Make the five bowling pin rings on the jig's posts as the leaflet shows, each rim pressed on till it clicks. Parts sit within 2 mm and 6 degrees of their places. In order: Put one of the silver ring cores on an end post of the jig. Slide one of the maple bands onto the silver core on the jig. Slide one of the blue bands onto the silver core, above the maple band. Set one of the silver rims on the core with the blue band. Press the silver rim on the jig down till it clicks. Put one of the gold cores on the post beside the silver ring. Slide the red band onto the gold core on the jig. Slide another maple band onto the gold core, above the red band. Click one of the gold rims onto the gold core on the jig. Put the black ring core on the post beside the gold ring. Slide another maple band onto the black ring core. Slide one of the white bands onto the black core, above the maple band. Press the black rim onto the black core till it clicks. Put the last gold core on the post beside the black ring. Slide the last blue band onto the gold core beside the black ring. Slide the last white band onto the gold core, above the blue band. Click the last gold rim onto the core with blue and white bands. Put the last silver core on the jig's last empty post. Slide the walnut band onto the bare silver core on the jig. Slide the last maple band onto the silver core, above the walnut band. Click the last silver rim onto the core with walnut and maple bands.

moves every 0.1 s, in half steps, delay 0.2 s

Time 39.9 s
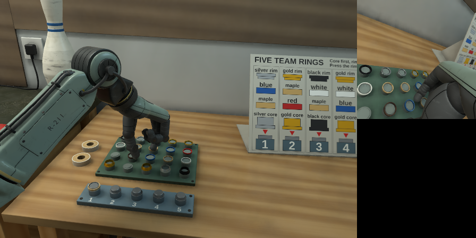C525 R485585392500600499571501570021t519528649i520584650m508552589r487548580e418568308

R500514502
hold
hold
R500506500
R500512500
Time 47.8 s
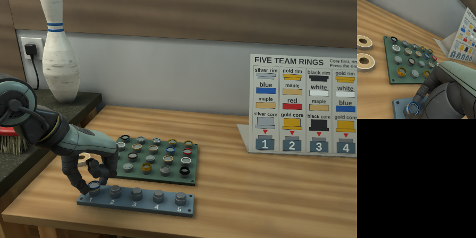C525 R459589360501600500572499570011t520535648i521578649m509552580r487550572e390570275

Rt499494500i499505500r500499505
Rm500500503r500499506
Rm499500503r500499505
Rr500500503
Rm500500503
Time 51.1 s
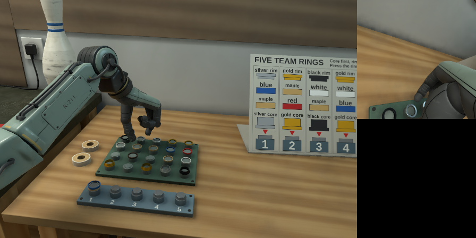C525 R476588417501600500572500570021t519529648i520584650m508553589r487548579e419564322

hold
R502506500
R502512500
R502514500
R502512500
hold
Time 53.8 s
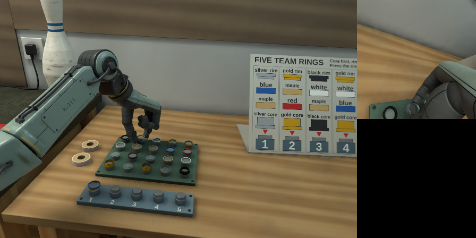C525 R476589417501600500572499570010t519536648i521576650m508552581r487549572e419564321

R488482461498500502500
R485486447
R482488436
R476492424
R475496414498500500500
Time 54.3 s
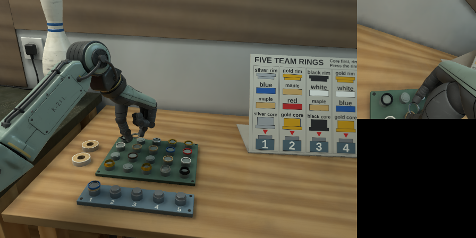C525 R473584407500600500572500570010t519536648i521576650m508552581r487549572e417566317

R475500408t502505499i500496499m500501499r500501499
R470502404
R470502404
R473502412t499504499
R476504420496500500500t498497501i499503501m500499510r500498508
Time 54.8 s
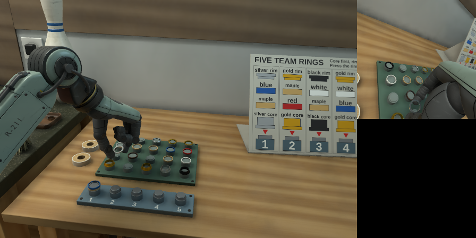C525 R465583380501600500571499570005t521539648i521573649m508553580r487550571e405571294

R479506430
R484508441
R490508457i500501500r500500503
R491510471498500502500t500499500
R492514485
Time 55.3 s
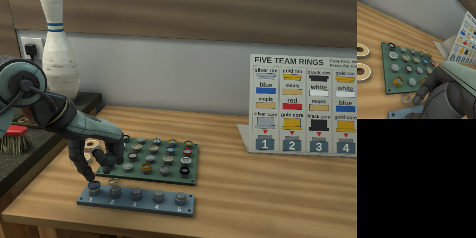C525 R460584363501600499571500570008t519537649i521576650m508552589r487548579e396571281

R497516492
hold
hold
hold
R498490500500506500500
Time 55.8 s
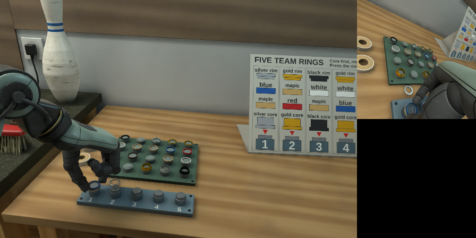C525 R459587360500600498571501570010t519536649i521577650m508552590r487548580e392570277

R500480500500512500500i500499500
R503476508500516500500
R506480516500520500500
R508488517500524498500
R508496515500526498500
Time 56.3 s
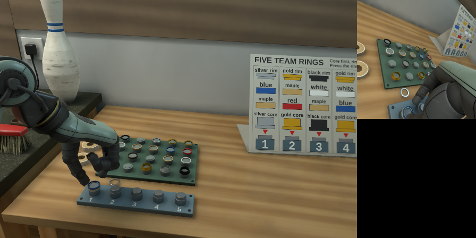C525 R459583361500600499578501563009t519536649i521576650m508552590r487548580e394571279

R507500513500528500500
R507500513500530500500
R510500515502532500500
R510500515500532500500
R508500517500532500500
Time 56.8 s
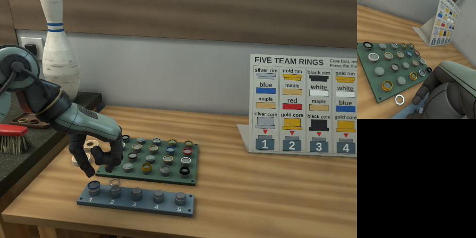C525 R462582365500600499592500540009t519536649i521576650m508552590r487548580e399571285

R506500518500532498500
R506500516500530498500
R505500514500526500500
R507500511500524500500
R507500511500522500500
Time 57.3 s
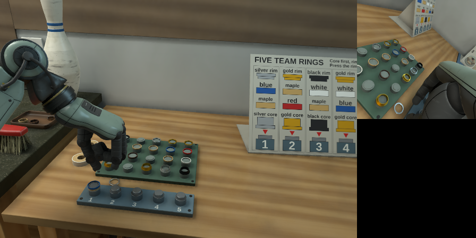C525 R464582370500600500600500508009t519536649i521576650m508552590r487548580e404571295

R505500510500516500500
R503498508500512500500
R502500504500508500500
hold
hold
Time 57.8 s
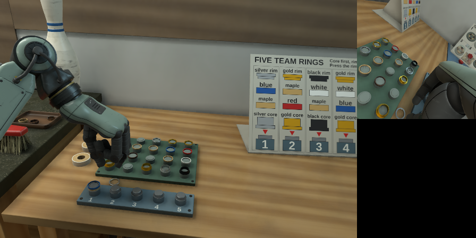C525 R466582372500600500600499494009t519536649i521576650m508552590r487548580e406570301

hold
Rt500499501i499503501
Rt500489502i499514502
Rt500473503i499527503
Rt500459500i498538499
Rt501467497i500531496
Rt501481497i501520495
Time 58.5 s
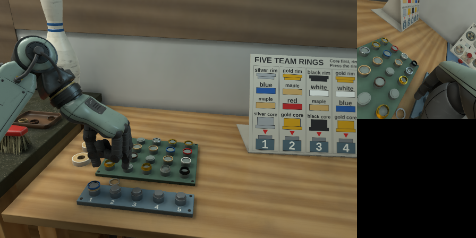C525 R466582372500600500600500494039t519517652i519598654m508552590r487548580e406570301

Rt500490498i501510497
Rt500494499
hold
Rt500503501i499500500
Rt500508501i500497500
Rt500511501i500493500
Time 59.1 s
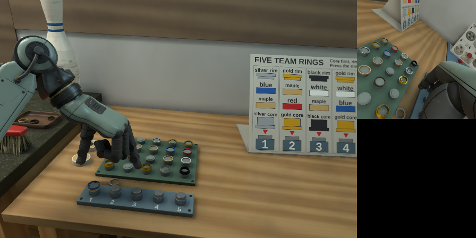C525 R466582372500600500600500494080t520487648i520621650m508552590r487548580e406570301

Rt500511500i500491500
Rt500510500i500491500
Rt500510500i500490500
Rt500509499i500490497
Rt500510493i500490491
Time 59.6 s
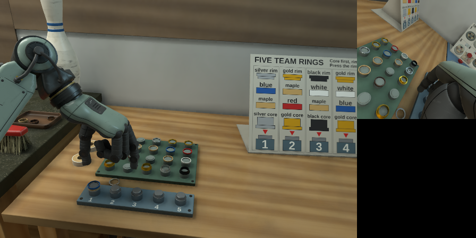C525 R466582372500600500600500494060t520502649i520610650m508552590r487548580e406570301

Rt501510486i501490486
Rt501509484i502491484
Rt501506488i502491490
Rt501506493i501496495
Rt501506497i501497499
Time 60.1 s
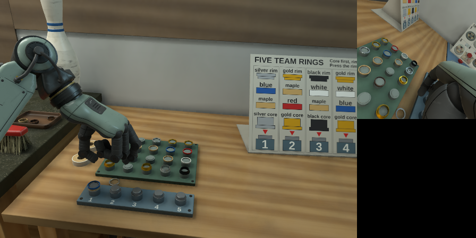C525 R466582372500600500600500494032t521520634i521590633m508552590r487548580e406570301

Rt501503498i501497499
Ri500497500
Rt500501500
hold
Rt500503499i500497499m500500498r500500497
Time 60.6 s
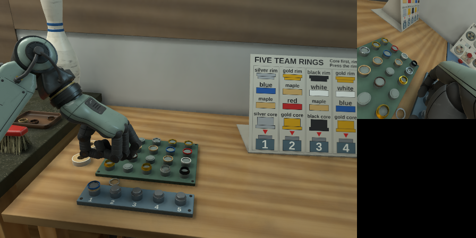C525 R466582372500600500600500494023t522526629i522584630m508552590r487548580e406570301

Rt500502500i500501500m499500500r500500499
Rt500501500i500501500
Rm500500501r500500502
Rr500500501
R500506500500498500500
R500514500
R500522500500496500500
R500528502500494500500
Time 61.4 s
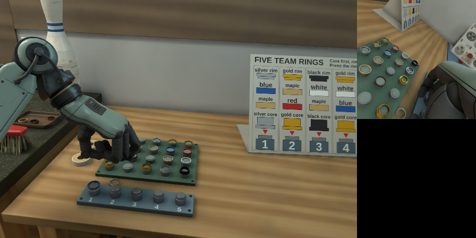C525 R466584372500600500600500494021t522528629i523584630m508552589r487548580e406570300

R502532500500494500500
R504536500500492500500
R504536502500492500500
R502534500502494500500
R500528500502496500500
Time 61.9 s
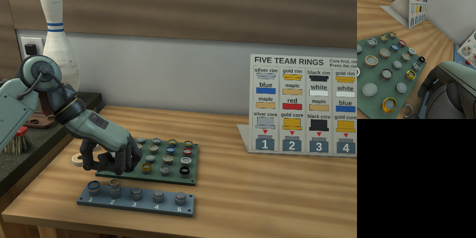C525 R466593373500600499600500501021t522528629i523584630m508552589r487548580e404571296

R500522502500496500500
R502514502
hold
hold
hold
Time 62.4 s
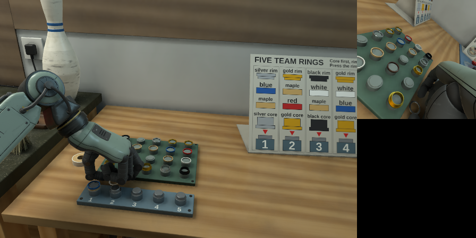C525 R467598373500600499600500504021t522528629i523584630m508552589r487548580e403571293

R498504498
R500506498
R500508498
R500508498
hold
hold
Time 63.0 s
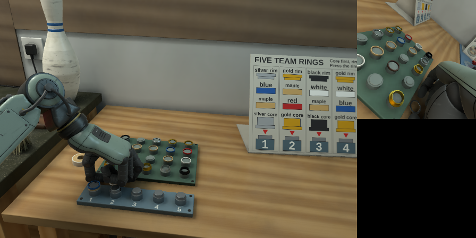C525 R467599372500600500600500504021t522528629i523584630m508552589r487548580e403571293

Rt500502500i500498500
Rt500505500i500495500
hold
Ri501495500
R500502500502500500500i501495500
Rt500501500i501495500
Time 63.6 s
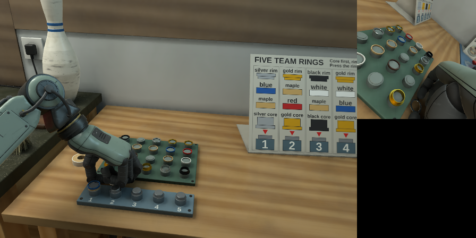C525 R467600372500600499600500504016t522532629i523580630m508552589r487548580e403571292

Rt500502500i500495500
Rt500503500i500495500
Rt500504500i500495500
Rt500500499i500499499
R500502498500500500500t500502498i500497498m500500497r500500498
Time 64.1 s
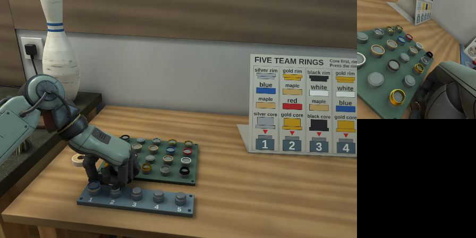C525 R467600372500600500600500504009t522535629i524573631m508552589r487548580e403571292

Ri501497498m500500496r500500496
Rt501504499i501496499
Rt500503499m500500496r500500496
Rm500500496r500500497
Rm500500496r500500497
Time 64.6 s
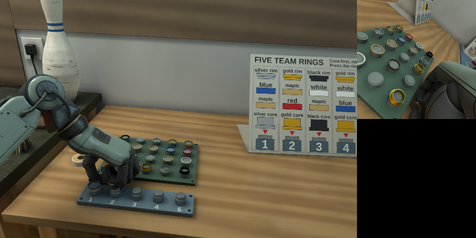C525 R467600372500600499600500504009t523535629i524574631m508552586r487548576e403571292

Rm500500496r500501497
R500500500
R500498500i500496498m500501497r500501497
R500494500
R500492500t500502499m500501500r500501499
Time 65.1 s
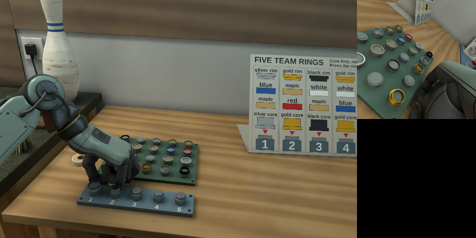C525 R467599372500600499600500504009t523535629i524574631m508553579r487550571e403571292

R500492500t500501499i501497498m500500502r500500501
Rm500499503r500500502
hold
Ri500497499m500500502r500500502
hold
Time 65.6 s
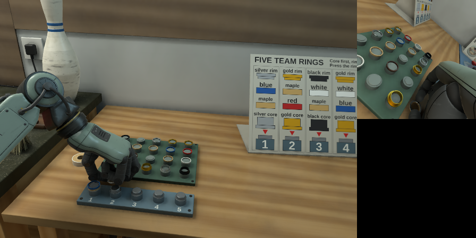C525 R467598372500600500600500504009t523535629i524574631m508553580r487550571e403571293

R500498500
R500490500
R500482500
R500478500
R500480500
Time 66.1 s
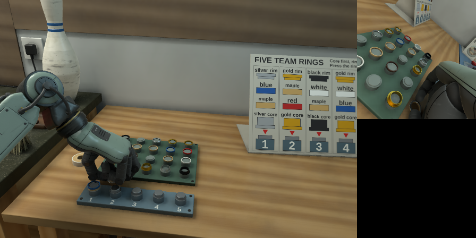C525 R467597372500600500600500504009t523535629i524574631m508553582r487550573e403571293

R500480500
R500480502
R500480500
R498482500
R498486498500496500500
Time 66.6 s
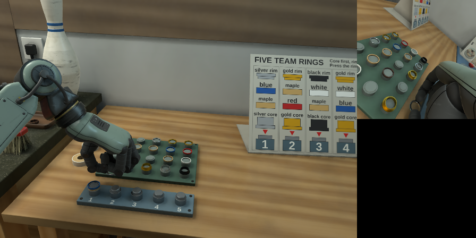C525 R467591372501600500600499504009t523535629i524574631m508553582r487550573e404571295

R497492494500490500500
R497496490500486500500
R495496490500482500500
R493496489500478500500
R492498485500478502500
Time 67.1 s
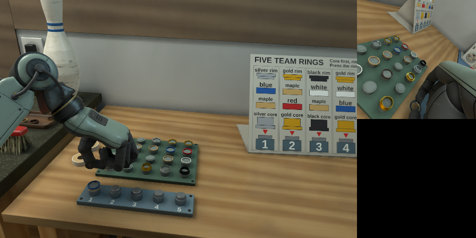C525 R466588371501600500599499512009t523535629i524574631m508553582r487550573e403571293

R492496485500476502500
R492496485500474500500
R492498485502472500500t499502499
R492498483502472500500i501496498m500500499r500500499
R490498481500472500500
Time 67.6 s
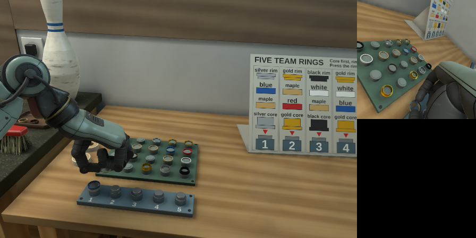C525 R464587368500600500594500533009t523535629i524574631m508553582r487550573e400571287

R490500483500472502500t500503499i501495498m500500498r500500498
R492502485500474502500m500500498r500501498
R493502487500476500500m500500498r500501498
R493502489500480500500t500503498m500500498
R495502490500482502500
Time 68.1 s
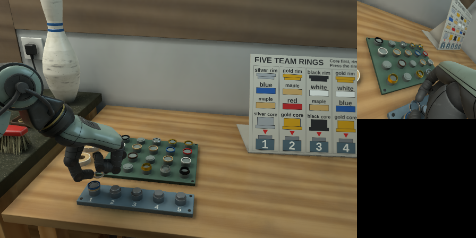C525 R461587363499600500582501557009t522535629i524573631m508553580r487550571e395571280

R497502492500484502500t500502498i501496498
R497504494500488500500
R498508496t500503499
R498510498
R500510500t500501499i500497498m500500501r500499501
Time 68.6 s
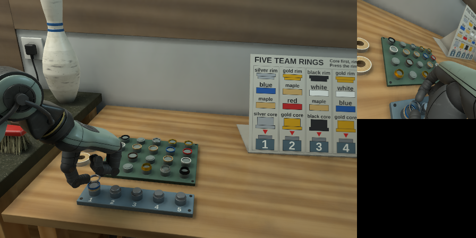C525 R460588360499600500572501570009t522535629i524573631m508553578r487551570e392570277

R500506500m500500503r500499502
hold
R500500500m500500502r500500502
hold
hold
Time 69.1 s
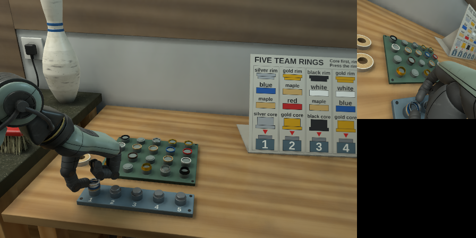C525 R460590360499600500572501570009t522535629i524573630m508553581r487550572e391570276

R500500500
R500502500
R498504500
R498506500
hold
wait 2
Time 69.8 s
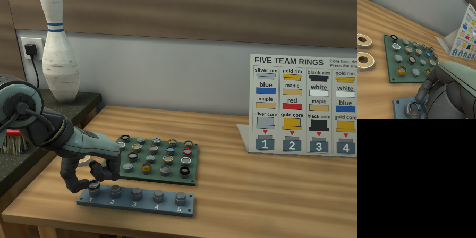C525 R459591360499600500572501570009t522535629i524573630m508553581r487550573e391570276

R502500500
hold
R502502500
hold
hold
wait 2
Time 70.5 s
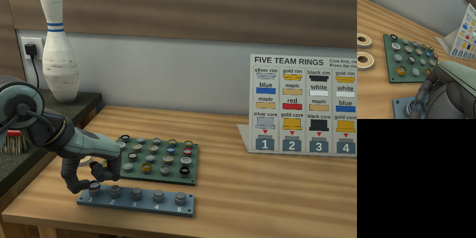C525 R460591360499600500572501570009t523535629i524573630m508553581r487550573e391570276

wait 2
Ri500498500
Rt500499500i500499500
Ri500501500
R500502500
Rt500499500i500502500
Rt500498500i500502500
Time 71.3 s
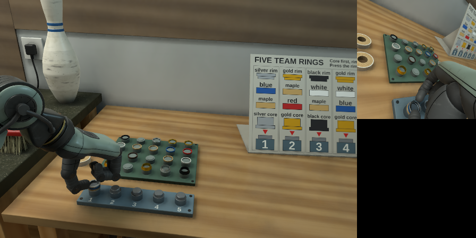C525 R460591360499600500572501570010t523534629i524574630m508553581r487550573e391570276

Rt500494501i499505500
Rt500493502i499507500m500499504r500499503
Rt500496500m500499506r500499505
Rt500501499m500500506r500499505
Rm500500504r500499504
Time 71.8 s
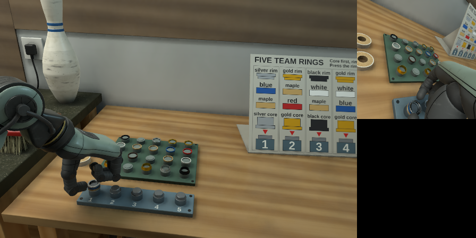C525 R460591360499600500572501570020t523528630i523581630m508552583r487549574e391570276

hold
Rt500501500m500500502
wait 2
R498490500500498498500
R498482500t500502500i500498500
R496486498500500498500t500505500i501495500
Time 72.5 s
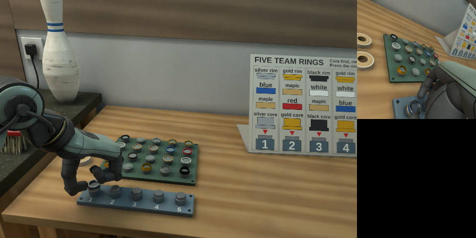C525 R460591360499600500572501570018t523530629i523582630m508552590r487548579e391570276

R496496496
Ri501496500
Rt500502500i500498500
Ri500497500
Rt499502500i500495500
Rt499503500
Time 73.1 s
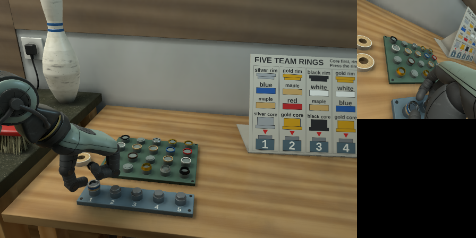C525 R459589360500600500571500570010t523536629i524576630m508552590r487548579e391570276

Rt500504500i501495500
Ri500496500
Rt500503500i500497500
Rt500503500
Rt500504500
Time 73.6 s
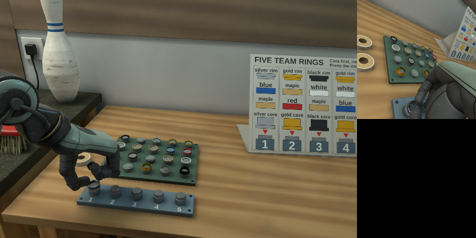C525 R459589360500600500571500570003t522540629i524570631m508552590r487548579e391570276

Rt500501499i500498499
Rt501503498i501496498m500500497r500500498
Rt500500499i500500501m499500500r500500501
Rt500502499i500499500m500500499r500501500
Rt500501501i500502501m500500502r500500501
Ri500501500m500500501
